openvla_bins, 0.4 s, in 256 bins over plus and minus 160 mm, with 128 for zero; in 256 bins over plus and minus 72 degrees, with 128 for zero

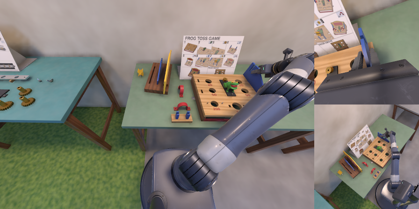R 641 -211 680, 1 -14 99, 100 1 -1, 23. Base. Head 0 53. Camera 561, 0 -60 -80

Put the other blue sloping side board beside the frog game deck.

128 130 90 128 128 128 54 128 128 128 128 128
